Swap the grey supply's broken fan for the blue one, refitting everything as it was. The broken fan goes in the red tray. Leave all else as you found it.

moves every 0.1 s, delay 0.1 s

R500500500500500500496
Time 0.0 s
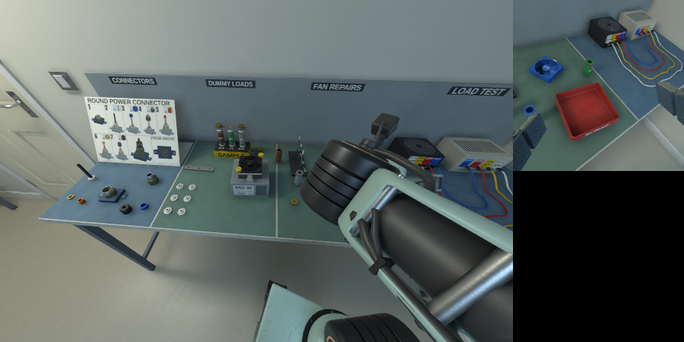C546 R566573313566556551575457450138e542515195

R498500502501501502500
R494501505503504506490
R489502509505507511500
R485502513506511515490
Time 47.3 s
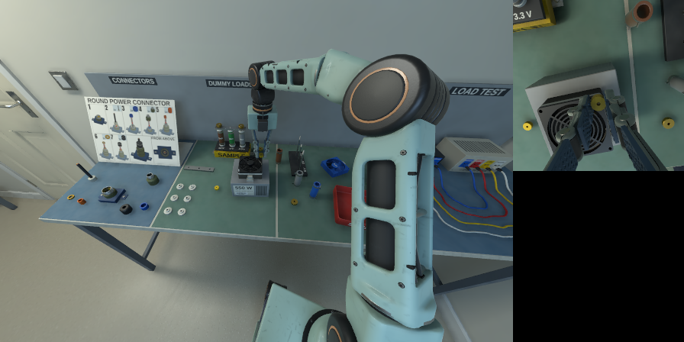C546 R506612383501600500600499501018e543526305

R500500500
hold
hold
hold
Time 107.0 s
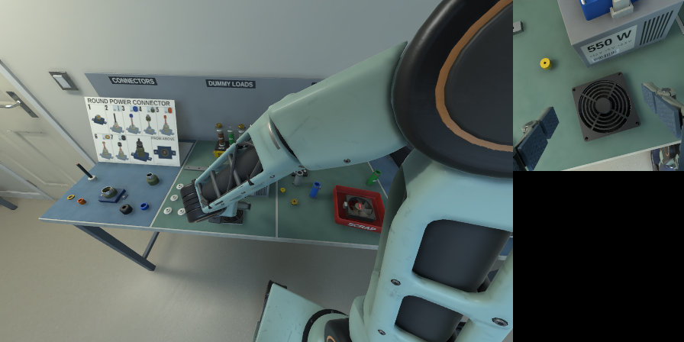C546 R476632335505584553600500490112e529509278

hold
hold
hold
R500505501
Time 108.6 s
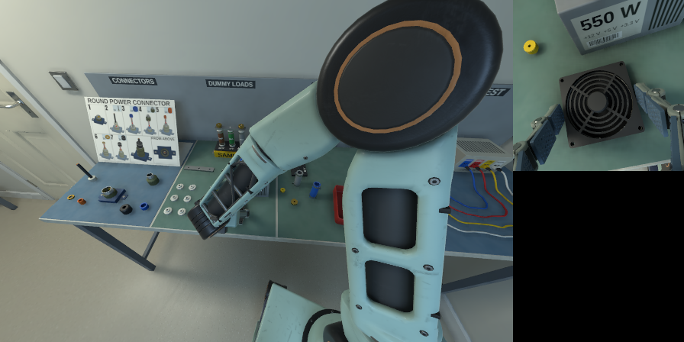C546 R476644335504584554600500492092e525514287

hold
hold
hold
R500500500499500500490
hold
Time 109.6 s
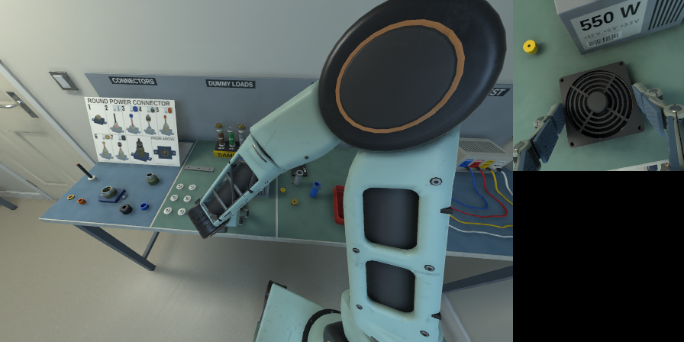C546 R476644335504584554600500492092e525515288

Re509506512
R501499500e509505510
R500493500e508500502
R500485500
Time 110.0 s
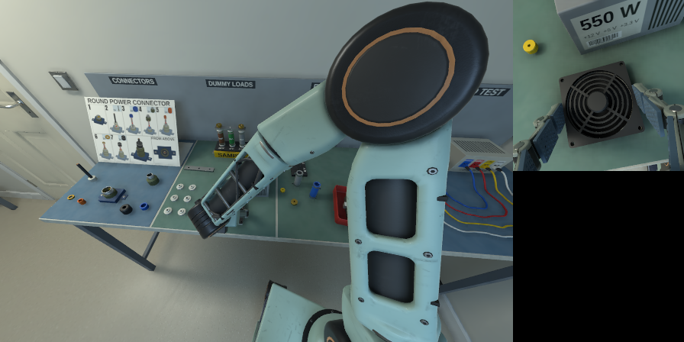C546 R477643335504584553600500492092e529516291

R500471500
R500459500
R500450500
R501448502
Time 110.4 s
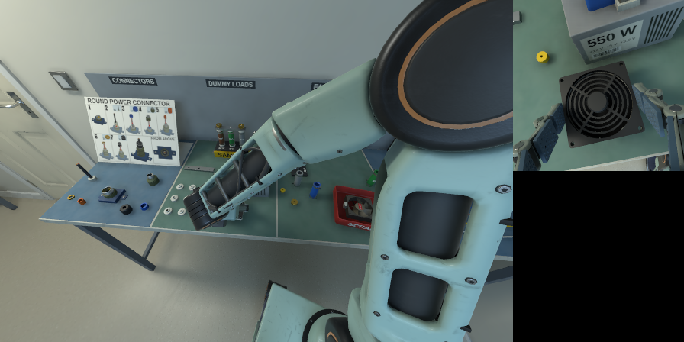C546 R477629335504584554600500492092e534508276

R505448510501499500500
R510454520
R516467533500499500500
R521481543500499500500
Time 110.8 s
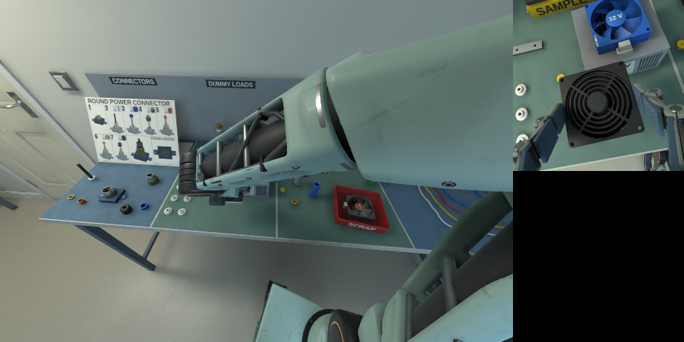C546 R480609341503584554600501493092e537503259

R525493549
R525499549501499500500
R524501546e519510532
R521502540
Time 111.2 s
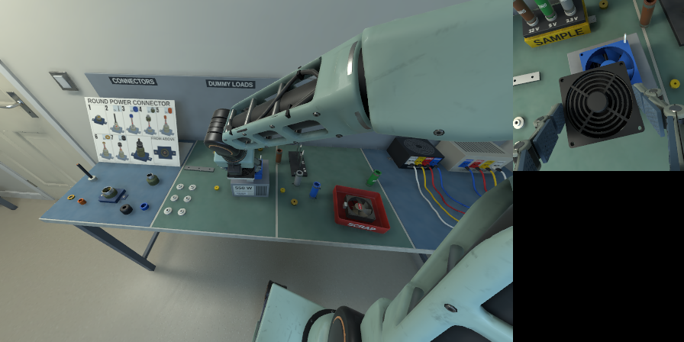C546 R490606361503584554600500494092e544506270

R514503527
R507503514
R502502505
hold
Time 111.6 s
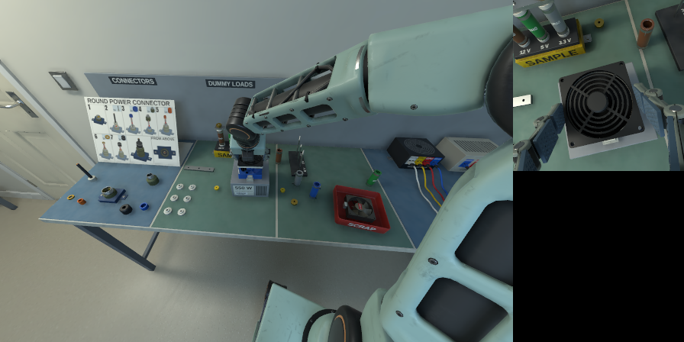C546 R496607371502584554600501495092e547508276

R500500500
hold
R500500500
R498502499500499500500
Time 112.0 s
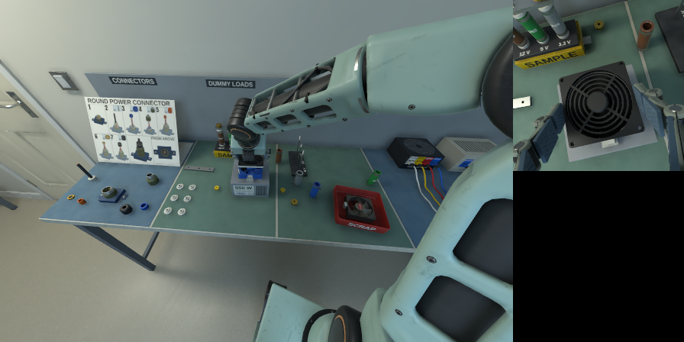C546 R496607371502584554600501495092e547508276

R498503499
R498504499
R498505500
R499505500
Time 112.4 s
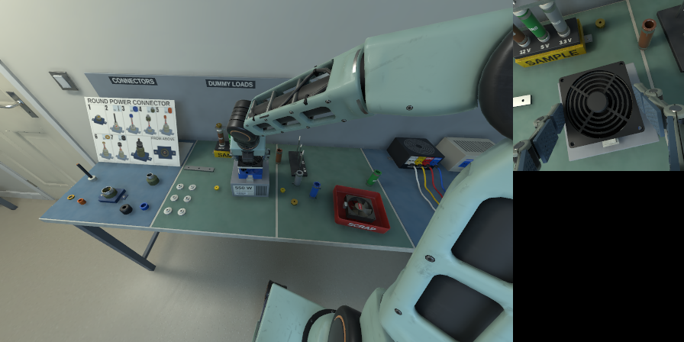C546 R495608371502584554600500496092e547508277

R499505500
R499505499
R500505500
R501505500
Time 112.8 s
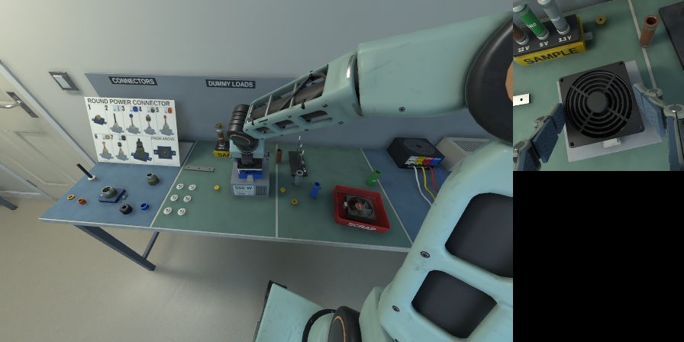C546 R495611371502584554600501496092e547509278

R501505500
R500506500
R500505500
R500505500
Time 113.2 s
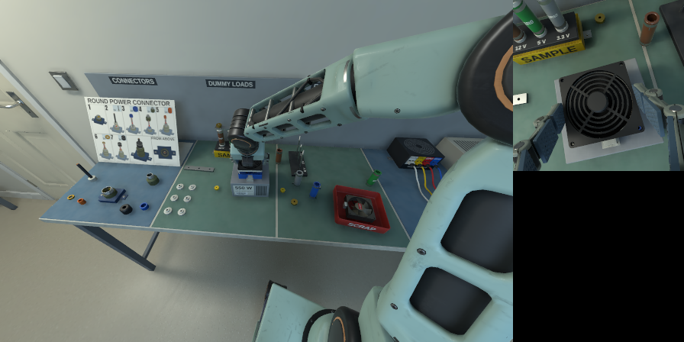C546 R495613371502584554600500496092e546510280

R500505500
R500505500
R500505500
R500505500
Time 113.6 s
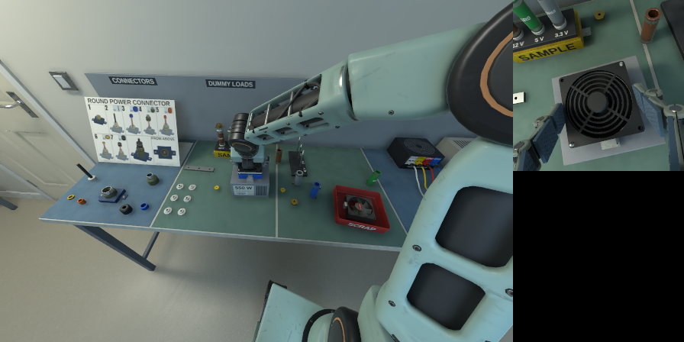C546 R495616371502584554600501496092e546510281

R500504500
hold
hold
R500502500500500500514
hold
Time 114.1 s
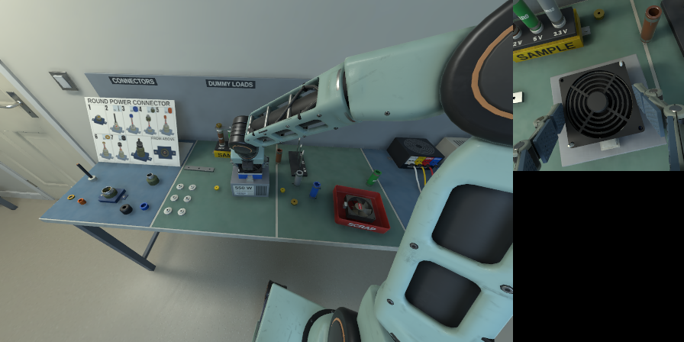C546 R495616371502584554600500496092e546510281

hold
hold
hold
hold
R500494500
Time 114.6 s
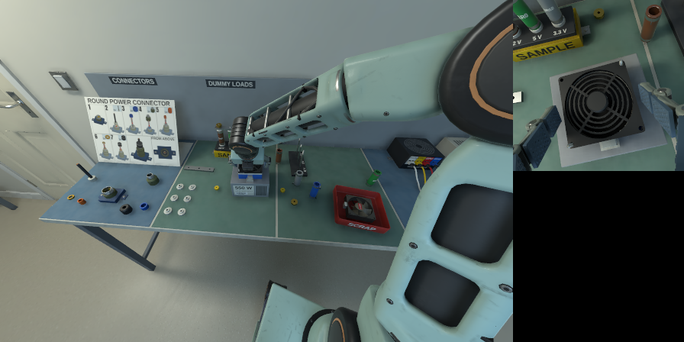C546 R495617371502584554600500496106e546510281

R500487499
R500480499
R498477500499500500488
R487479499495499500500
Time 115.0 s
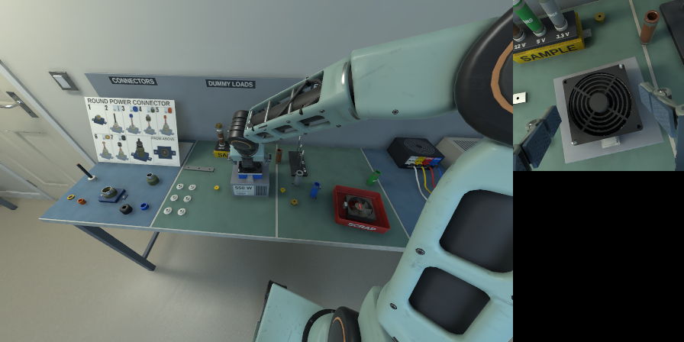C546 R495610371502584554600500496106e546509277

R475484497492499500474
R461493495489499500500
R452498493487499500481
R448502493487499499500
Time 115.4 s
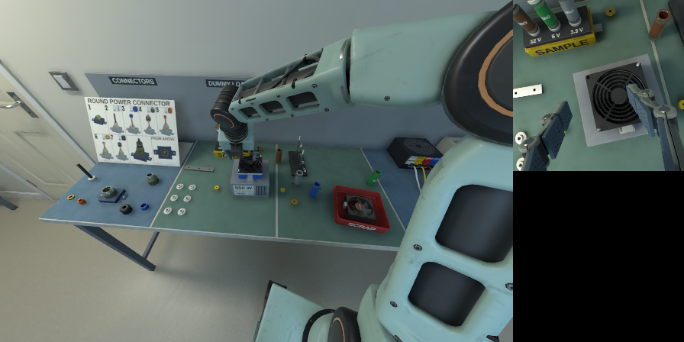C546 R479605369501591541600500497072e544514289

R450505493487499500476
R455518493486499500500
R466532495485499500483
R480543497485499501500
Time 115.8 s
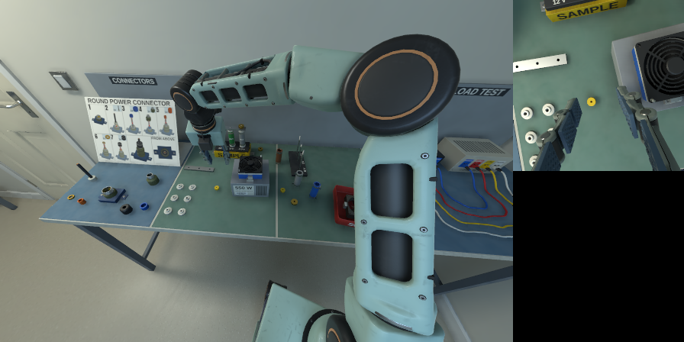C546 R460612367502598520600499498042e532528307

R493548499487499501492
R500548500489499501500e498533526
R500543500491499501500
R501530500494499501500
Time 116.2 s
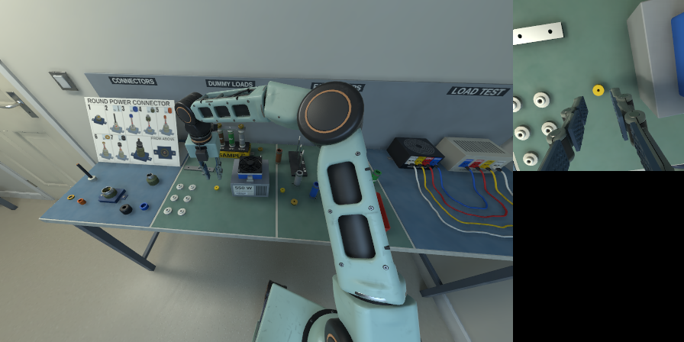C546 R458630366501600504600499500034e529542318

R500517500
R500508500500500500500
hold
hold
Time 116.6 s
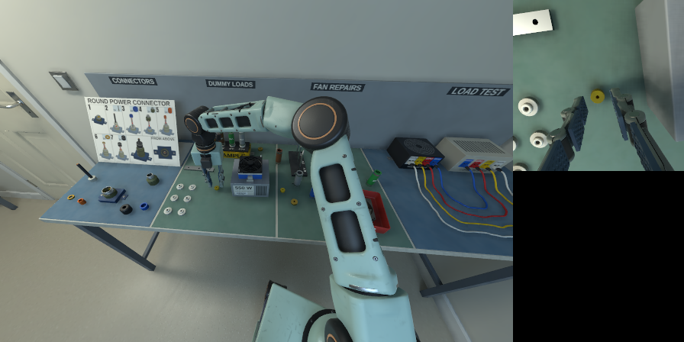C546 R458637366500600500600500500034e529545320

hold
hold
R500503500500500500497
R499506499
R499510499
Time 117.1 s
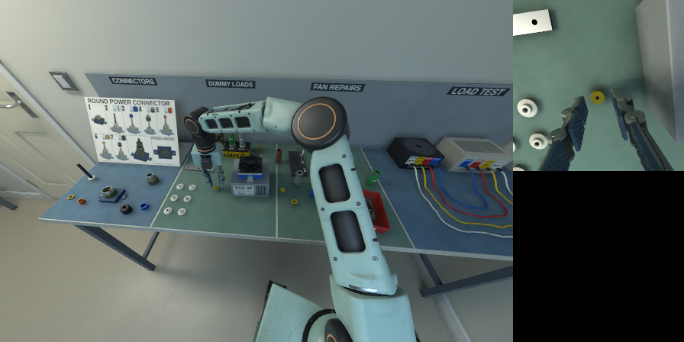C546 R458638366500600500600500500031e529546320

R499512499
R500511500
R500509500
hold
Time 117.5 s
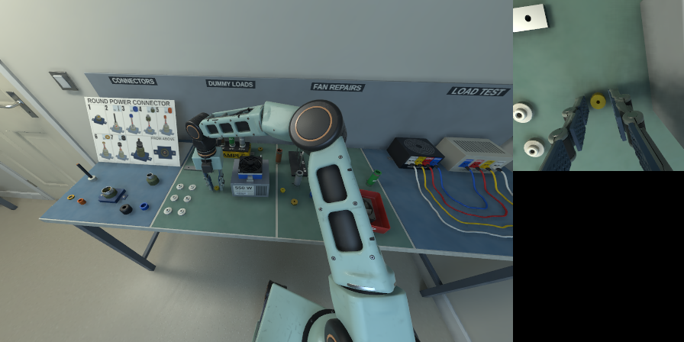C546 R458643366500600500600500500031e528547321

hold
R500500500500500500480
hold
hold
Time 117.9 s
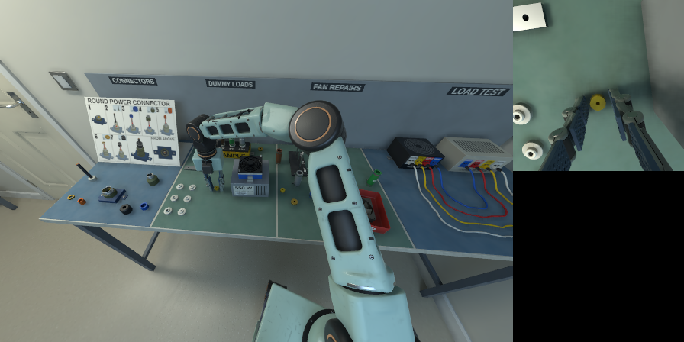C546 R458643366500600500600500500025e528547321

hold
hold
hold
hold
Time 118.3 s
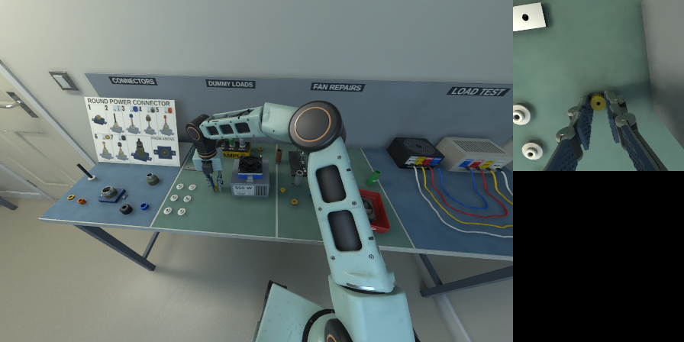C546 R458643366500600500600500500019e528547321

hold
R500493500
R500485500
R500471500500498500500
R500460500500497500500
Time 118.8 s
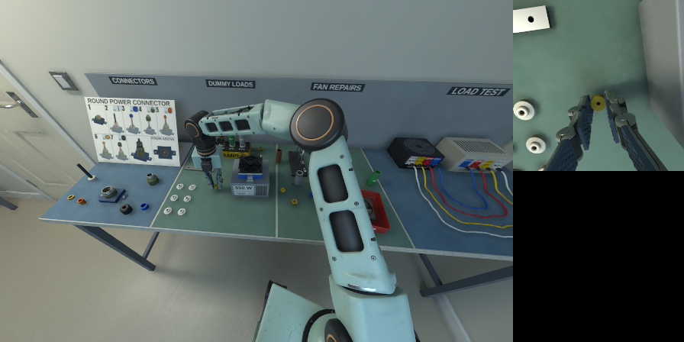C546 R458634366500600500600500502019e529545319

R500451500500496500500
R501447499499495500500
R505446499499495500500e503487491
R513450498500495500500
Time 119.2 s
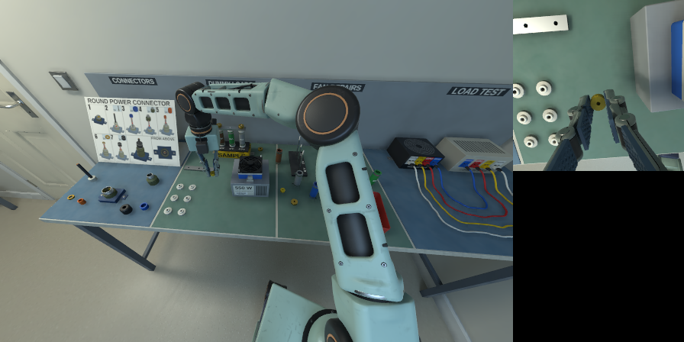C546 R459614366500600500600500508019e530538315

R529464496500494499500
R543480494500494500500
R548492493499495500500
R546497494499496500500
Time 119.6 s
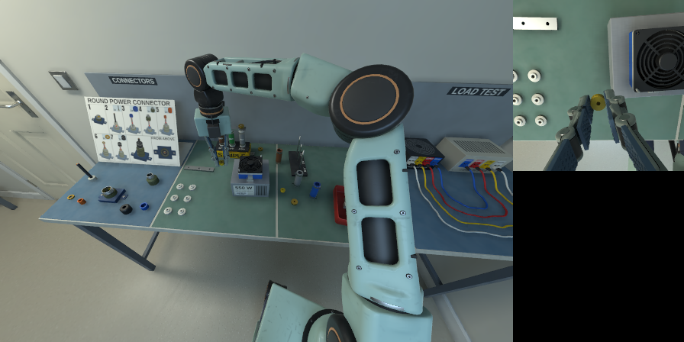C546 R475603363499600501599500516019e542529308

R532501495499497499500
R519502497
R507501499500499499500
R502500500
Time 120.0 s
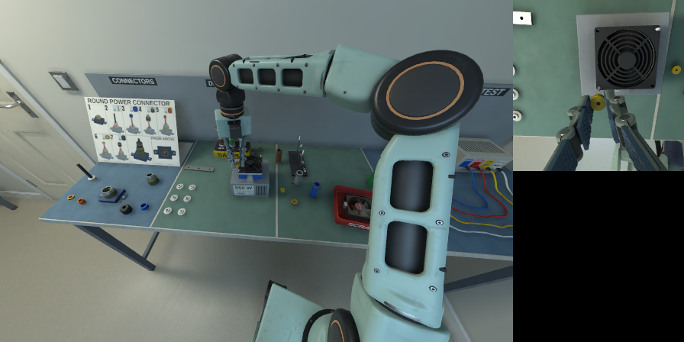C546 R484604362500600500598500519019e550526304

R500500500
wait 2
R500502501
R500504502
R500505502
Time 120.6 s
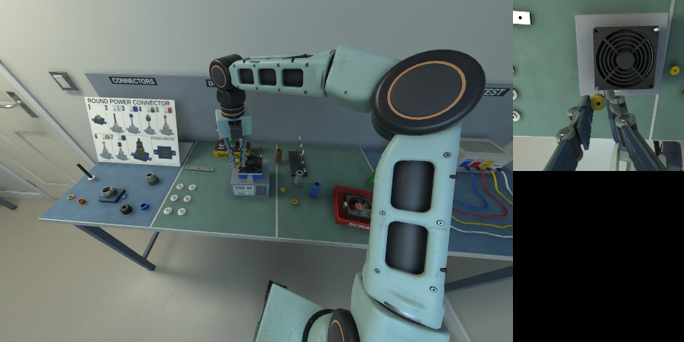C546 R484604362500600500598500520019e549526304

R499505502
R499505502
R500505503
R500505502
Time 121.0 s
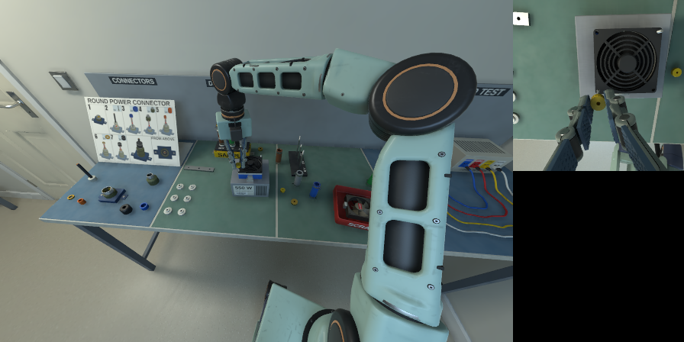C546 R484606363501600500598499520019e549527305

R500506501
R500506501
R500506501
R500506500
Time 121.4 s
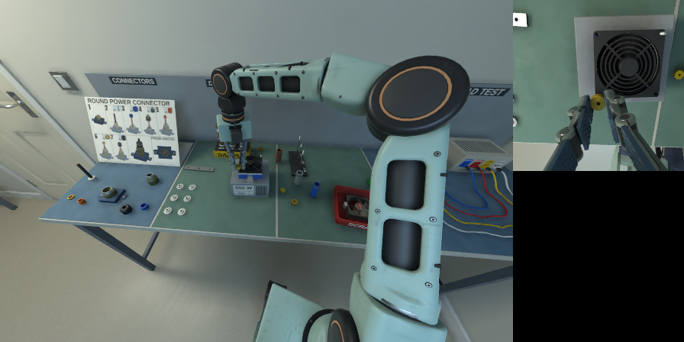C546 R484609363500600500598500520019e549528306

R500506499
R500507500
R500505501
R500502500
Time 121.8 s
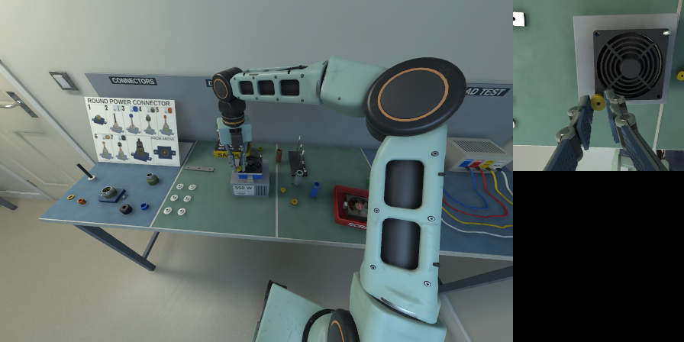C546 R484611363501600500598500520019e549529307

hold
hold
R500501501500523500500e498498498
R500501501500546500500
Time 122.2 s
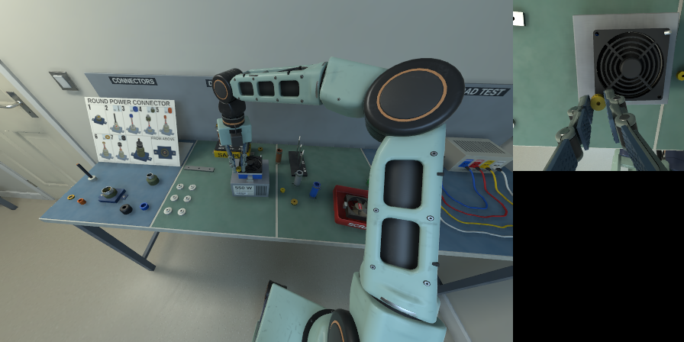C546 R484611363500600500600500508019e549528307

R500501500500555500500
R500501500500554500500
R500501500500555500500
R500501500500555500500
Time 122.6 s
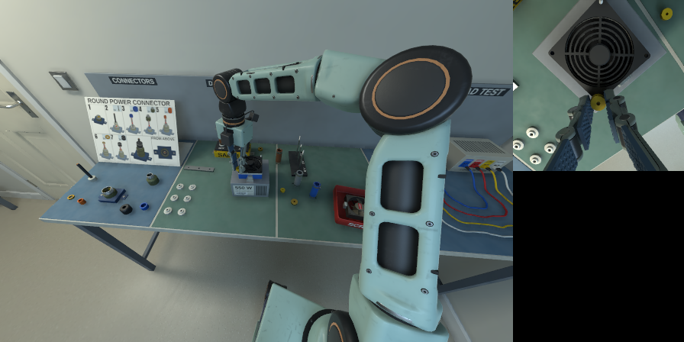C546 R484611363500600500574500433019e544524302

R500501500500556499500
R500501500499555499500
R500501500499555500500
R500501500500555500500
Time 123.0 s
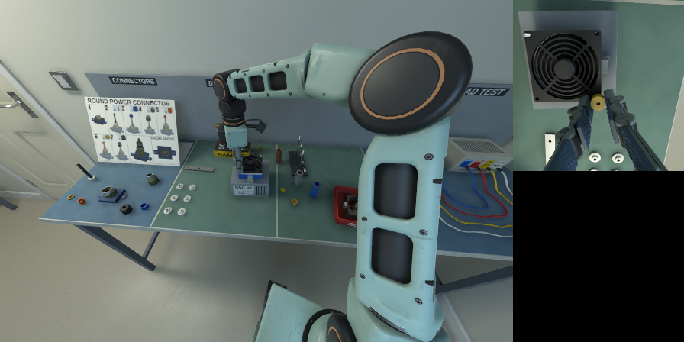C546 R484611363500600500490500400019e539520298

R500501500500555499500
R500501500499555499500
R500501499499555500500e492497496
R500501499500555500500
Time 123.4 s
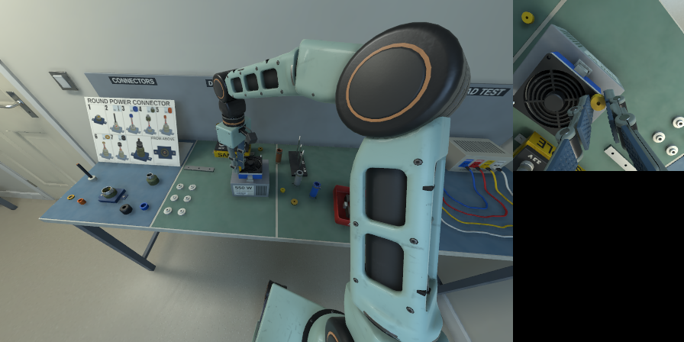C546 R484612363500600500427500432019e534518295

R500501499499555500500
R499501499499555500500
R499501499499554500500
R499501499499555500500
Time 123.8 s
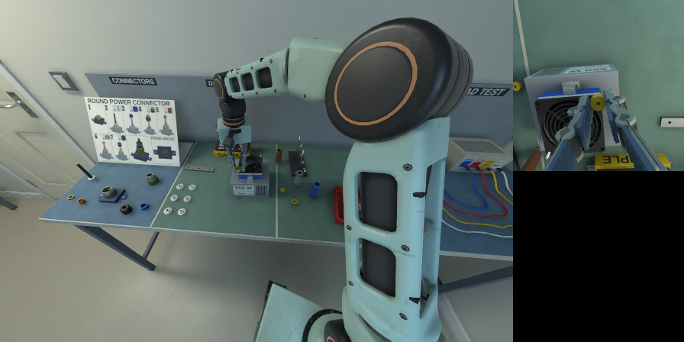C546 R484612363500600500400500507019e530517293

R499501499499555500500
R499501499500555500500
R498501499500555500500
R498501499499555500500
